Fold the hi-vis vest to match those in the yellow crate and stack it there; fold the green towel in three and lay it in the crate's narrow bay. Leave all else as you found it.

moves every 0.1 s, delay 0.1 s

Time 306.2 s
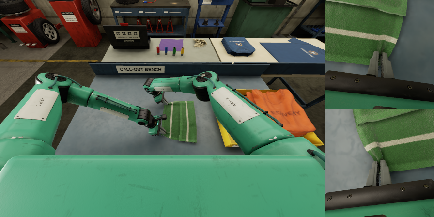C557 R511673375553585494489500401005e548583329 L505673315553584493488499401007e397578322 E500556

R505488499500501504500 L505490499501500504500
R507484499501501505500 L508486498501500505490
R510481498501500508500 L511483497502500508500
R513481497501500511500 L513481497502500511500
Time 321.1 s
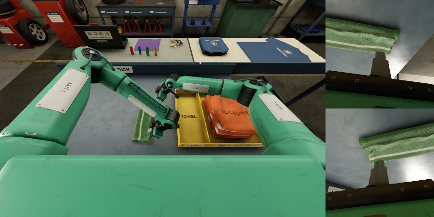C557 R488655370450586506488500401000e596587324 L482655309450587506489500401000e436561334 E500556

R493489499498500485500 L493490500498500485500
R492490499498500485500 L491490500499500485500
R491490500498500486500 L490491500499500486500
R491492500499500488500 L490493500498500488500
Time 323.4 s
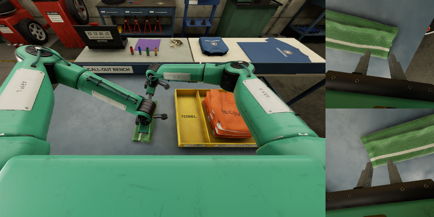C557 R481649371483599503480499402040e573573332 L475649309484599501498501400048e402557327 E500556

R497504501497517498500 L497504497502483497500
R498505501497518497500 L497505498502482497500e489506495
R498504501497518497500 L496505498502482498500
R498504502497518498500 L497505497502481498500
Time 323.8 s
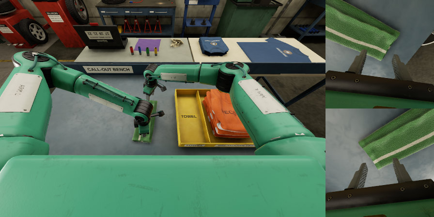C557 R480651372487599502457496410056e569573332 L474651309488599500522503403056e398560325 E500556

R498505502498518498500 L498505496502482497500
R498506502498518497500 L497505497502482497500
R497506501497518497500 L497505497502482497500
R498506502498518498500 L497506497502482498500
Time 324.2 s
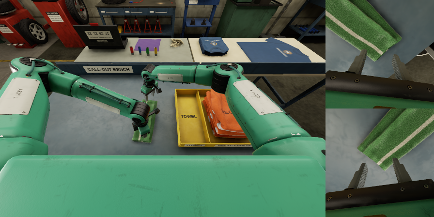C557 R479653373491600501434495425056e564575332 L473653308491600500548504412056e393564323 E500556

R498506502499517498500 L497506497501482498500
R498506502499517498500 L497507497501481498500
R497506502499518499500 L497507496501481498500
R497507503499518499500 L497507496501482498500e494508494
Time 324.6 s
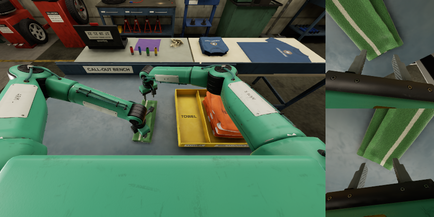C557 R478656374495600500417495444056e560576332 L471656307494600499570503428056e389569319 E500556

R497507503500518498500 L497508497501482499500
R498508503500517498500 L497508497501481499500
R498508502500517498500 L498509497501481498500
R498509502499518498500 L498509497501482498500
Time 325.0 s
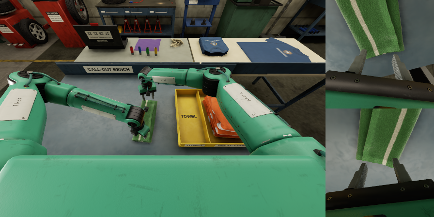C557 R476660376497600500405497468056e556578331 L469660306497600499587503450056e386573317 E500556

R499510501499518498500 L499511497501482498500
R499511500500516499500 L500512498501483499500
R501512500500514499500 L500513499501485499500
R501513499500512500500 L501513499501488499500
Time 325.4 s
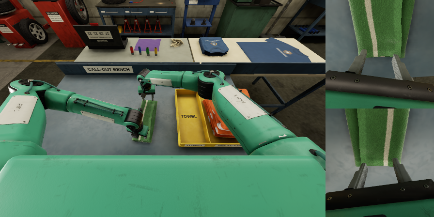C557 R475665377499600500400499493056e551581330 L469665305499600500597501474056e383579313 E500556

R501514498500509500500 L501513499501491500500
R501511499500506500500 L501511499500494500500
R501508499500505500500 L501508499500496500500e501503500
R501504499 L500504499
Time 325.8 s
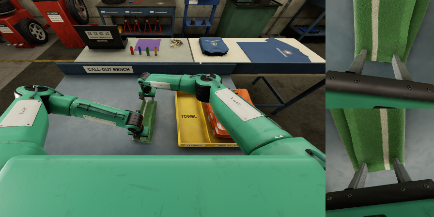C557 R475670377500600500400500507056e549585329 L469670305500600500599500489056e382584311 E500556

hold
hold
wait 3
R502498499 L502499499
hold
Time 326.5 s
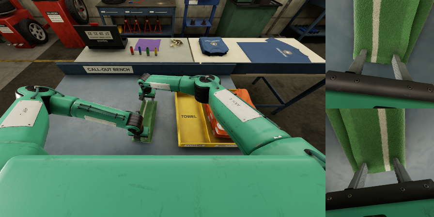C557 R475672377500600500400500509056e549586328 L469672305500600500600500490056e383584312 E500556

hold
hold
R501500499
R501501499 L501500499
R501502499 L501501499
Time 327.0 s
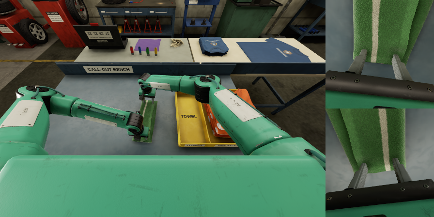C557 R476672377500600500400500509056e549585329 L469672305500600500600500490056e383584312 E500556

L501502499
R501501498 L501502499
L501502499
R501501499 L501502499
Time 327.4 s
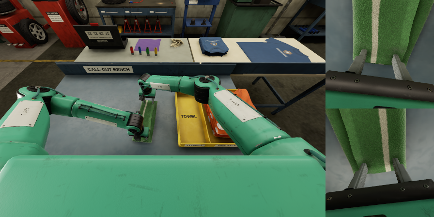C557 R476673377500600500400500509056e549586328 L469672305500600500600500490056e383585312 E500556

hold
R501501499 L501501499
hold
R501501499500500500495 L500502499500500500494
